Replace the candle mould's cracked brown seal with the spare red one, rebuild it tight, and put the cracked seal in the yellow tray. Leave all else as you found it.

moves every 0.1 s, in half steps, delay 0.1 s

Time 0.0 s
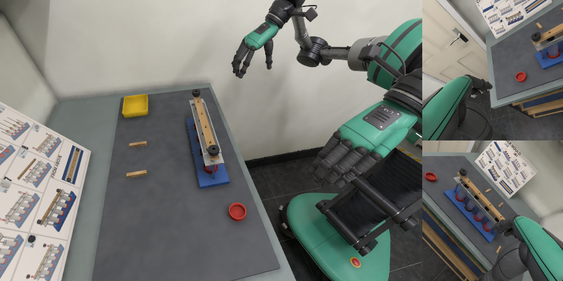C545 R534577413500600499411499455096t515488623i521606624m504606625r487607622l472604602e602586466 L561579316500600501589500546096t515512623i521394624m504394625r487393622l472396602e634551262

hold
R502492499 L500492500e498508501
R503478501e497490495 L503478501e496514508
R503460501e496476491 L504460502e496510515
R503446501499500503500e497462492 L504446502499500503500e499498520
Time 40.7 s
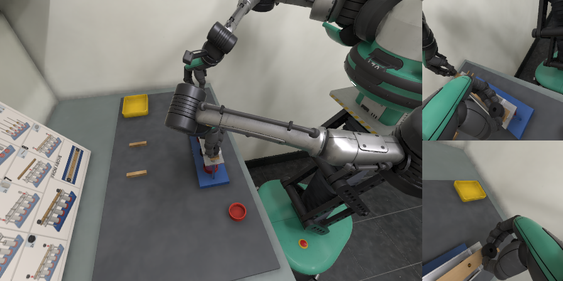C545 R485594410500600500427500568023t516528624i523567625m506567625r490540563l479540556e544534467 L500595341499600501478500402023t514472624i524434625m506435624r490460562l479461556e570546293

R501498504497390499500r500500497l500500498 L501500502502390499500r500500497l500500498
R499498503497396499500l500500498 L501500502503396501500t503487497l500500498
R499498503500402500500i500494498r500501497l500501498e547504553 L499500503503404501500r500499497l500500498e539462457
R499500503498406501500 L499500503503408501500
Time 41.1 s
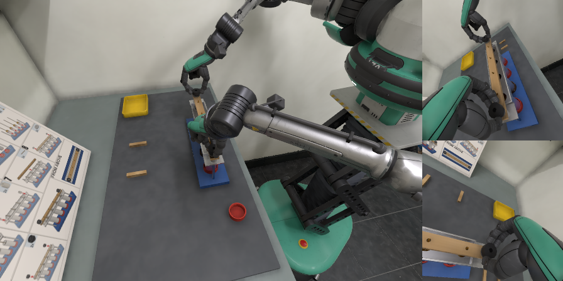C545 R485594410501600500400501503023t516529624i523567625m506566625r490540560l479540554e554535483 L500595341500600501549501413022t514472624i524434625m506435624r490460559l479461554e581543276

R499500503498410501500 L499500503502410499500
R498500501497412499500t499512497i499494499r500501498l500501498 L499500503500412500500t504486497r500499499l500499499
R498500501497412499500 L498500501499412498500
R498500501497410499500 L498500501500412500500
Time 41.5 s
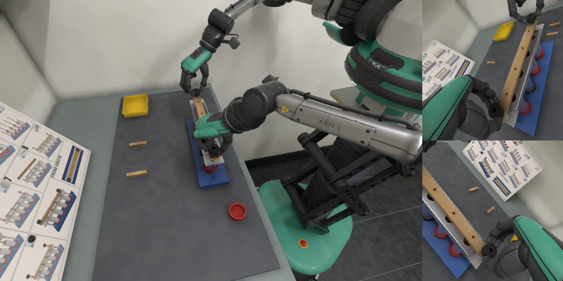C545 R485594410500600500417500444022t516529624i524566625m506566625r490541557l478541552e559536488 L500595341500600502591501458022t513472624i524435625m506435624r490459557l479460552e585536273

R498500501497408499500r500502499 L498500501500408500500t505487497r499499499l500499499
R498500501500404500500e468514466 L498500501497402499500
R499500498500398500500 L498500501499398498500
R499500498500392500500 L497500499499394498500
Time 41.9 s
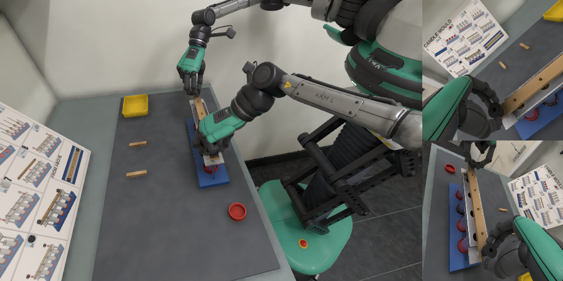C545 R485594411500600500466500406022t516529624i524566625m506566625r490543556l478541551e556539485 L500595341499600503598500519022t514472624i524434625m506435624r490458556l478459551e579534279

R499500498499390498500e441514415 L497500499499390498500e442504587
R499500498499388498500t498513496 L497500499498388497500
R499500498499398498500 L497500499498396497500
R499500498500416500500 L499500498498414497500e466514575
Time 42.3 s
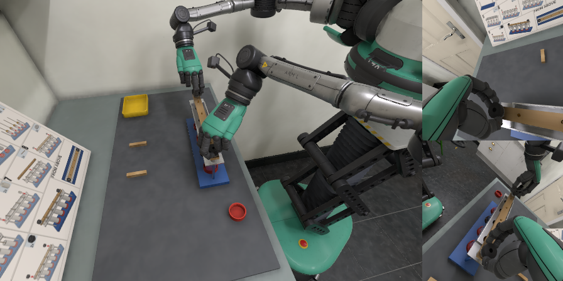C545 R485594411500600499539499408022t516529624i524566625m506566625r490543556l478541551e545542469 L500595341499600503560499580022t514472624i524434625m506435624r490458556l478459551e569535293

R499500498502442499500 L499500498498440497500t505487496r500499500
R501500497503470501500 L499500498499470498500
hold
R502500499503498501500
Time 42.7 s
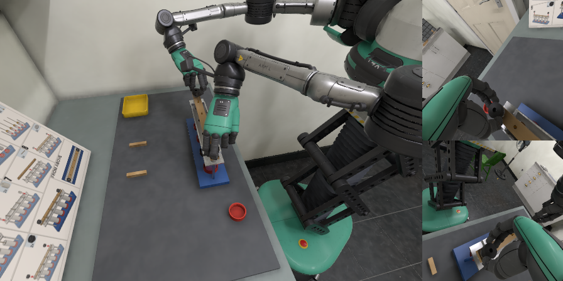C545 R485594411500600498573499432022t515528624i524566625m506566625r490543556l478541551e540543456 L500595341499600502521498598022t514472624i524434625m506435624r490457556l478459551e564538304

hold
R499500498t499511497i499496499m500496499 Lt504490498i499505499
R499500498503502501500t500504499i500499499m500498499 Lt501496499i500502499m500501499
R499500498503506501500t500499500i500501500m500501500 L498500497499504498500t500501500i500499500m500499500
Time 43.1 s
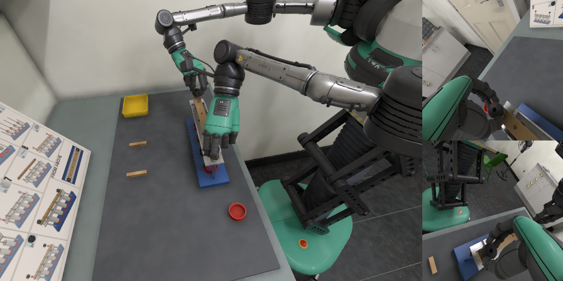C545 R485594411500600499574499433023t515528624i524566625m506566625r490543556l478541551e540543455 L500595341499600502520498598022t515472624i524434625m506435624r490457556l478459551e564538304

R500500500502516499500t500499500i500501500 L498500497497516499500t500501500
R500500500500532500500t500499500i500502500m500502500e511494538 L499500498497532499500t500501500i500498500m500498500
R500500500501562502500t500498500i500502500m500503500 L499500498500562500500t501501500i500497500m500497500
R501500502501590502500t500495500i500505500m500505500r500499501l500500501 L499498498500588500500t501504500i500495500m500495500r500500501l500500501e535482426
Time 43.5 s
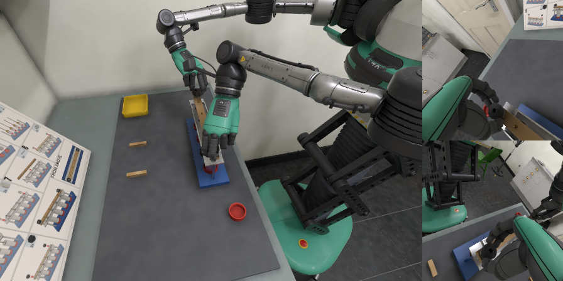C545 R485594410500600499566499425027t515526624i524568625m506567625r490543556l478541551e541542459 L500595341499600501531499595026t514475624i524433625m506433624r490457556l478459551e565537302

R504500502500606500500r500498504l500499503 L502498499498606501500t500505500m500496501r500500503l500501503
R506498501498610501500l501497504 L503498501499610503500t500504500m500497501r500501503l501503504
R503498501498610501500r500499506l501498505e560482583 L503498501501610502500t500502500r500502506l501502505e555494420
R500498500498608501500l501500503 L500498500501606502500r500501504l501500503
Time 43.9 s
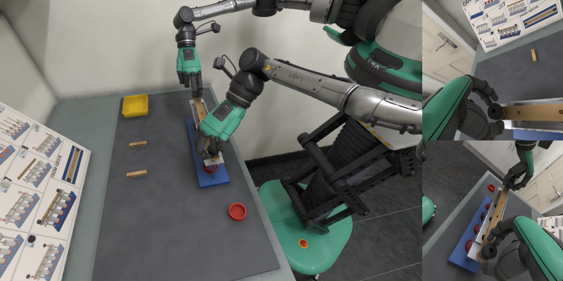C545 R485594411500600500506500400036t515521624i524572625m506572625r490541559l478540553e550542478 L500595341500600501583500556036t515479624i524428625m506428625r490458559l478460553e573535287

R500498500498602501500r500500504l500500502 L499498498499600503500t500499500r500500504l500500502
R502498499499594503500l500500502 L499500498499594503500r500500502l500500502
R502498499499590503500r500500502 L499500498500590500500r500500502e529498471
R500498500501588502500l500500502 L499498498500588500500m500499500r500500502l501500502
